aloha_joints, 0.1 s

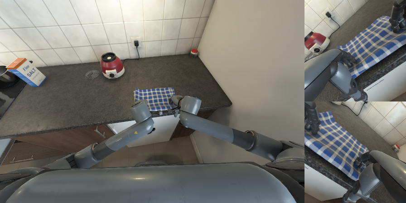R joints 13 57 -51 130 10 -68 65, 463 -151 920, -1 0 -100, 99 10 -1, 85, tips 17 -4 123, 28 97 124, 6 97 124, -17 97 121. L joints 11 25 -56 120 -12 -90 68, 444 35 918, 0 -1 -100, -99 -11 0, 84, tips 16 4 124, 28 -97 125, 6 -97 125, -17 -97 120. Torso joints 746. Base. Head -2 55. Camera 122 -3 1490, 57 -2 -82, -3 -100 0
[0.197, 0.429, -0.984, 2.091, -0.205, -1.573, 1.188, 0.88, 0.016, 0.004, 0.124, 0.028, -0.097, 0.125, 0.006, -0.097, 0.125, -0.017, -0.097, 0.120, 0.221, 0.999, -0.892, 2.264, 0.180, -1.195, 1.133, 0.88, 0.017, -0.004, 0.123, 0.028, 0.097, 0.124, 0.006, 0.097, 0.124, -0.017, 0.097, 0.121, 0.746, 0.000, 0.000, 0.000, -0.033, 0.961]

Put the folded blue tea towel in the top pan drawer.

[0.151, 0.497, -1.064, 2.108, -0.364, -1.493, 1.280, 0.87, 0.016, 0.004, 0.124, 0.028, -0.096, 0.124, 0.006, -0.096, 0.125, -0.017, -0.098, 0.120, 0.118, 0.992, -0.923, 2.267, -0.059, -1.101, 1.207, 0.88, 0.017, -0.004, 0.124, 0.028, 0.097, 0.124, 0.006, 0.097, 0.125, -0.017, 0.097, 0.121, 0.746, 0.000, 0.000, 0.000, -0.033, 0.961]
